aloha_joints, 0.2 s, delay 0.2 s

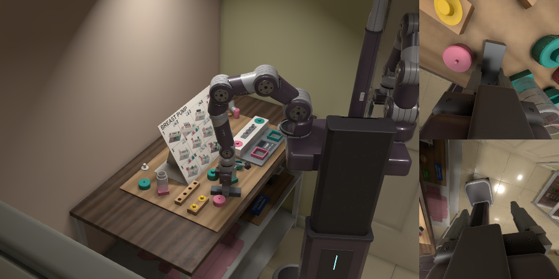R joints 3 -3 30 131 0 22 -3, 288 -198 1140, 0 0 -100, 0 -100 0, 94. L joints 91 51 42 100 0 -13 -4, 56 447 879, 0 0 -100, 100 -4 0, 34. Torso joints 893. Base. Camera -1484 383 2250, 81 7 -58, 9 -100 0
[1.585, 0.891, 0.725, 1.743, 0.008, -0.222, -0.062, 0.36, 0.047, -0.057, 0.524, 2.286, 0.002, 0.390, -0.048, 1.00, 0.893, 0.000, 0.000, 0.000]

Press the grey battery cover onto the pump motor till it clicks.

[1.576, 0.716, 0.708, 1.883, 0.011, -0.171, -0.056, 0.26, 0.048, -0.056, 0.524, 2.285, 0.003, 0.389, -0.051, 1.00, 0.893, 0.000, 0.000, 0.000]
